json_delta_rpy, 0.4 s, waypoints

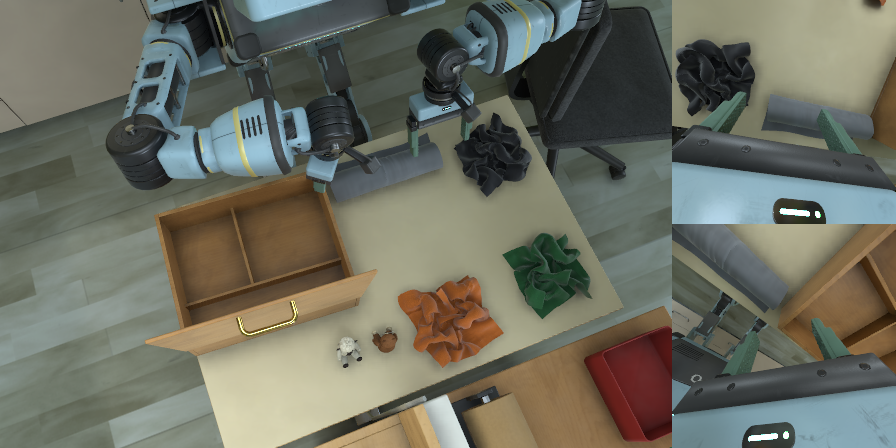R 435 -79 963, -11 0 -99, 80 -59 -9, 74. L 447 160 938, 33 1 -94, -1 -100 -1, 100. Base. Camera 902 -242 2017, -31 13 -94, 35 94 1

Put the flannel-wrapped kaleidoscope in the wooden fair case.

{"right": {"position": {"x": -9.0, "y": 50.4, "z": -17.3}, "rotation": {"roll": 1.8, "pitch": 1.5, "yaw": 14.0}, "grip": 0.70}, "left": {"position": {"x": 4.5, "y": 44.2, "z": 10.1}, "rotation": {"roll": 0.0, "pitch": 8.0, "yaw": 0.3}, "grip": 0.88}, "base": {"forward": 0.1, "left": 0.0, "turn_left": 0.0}}
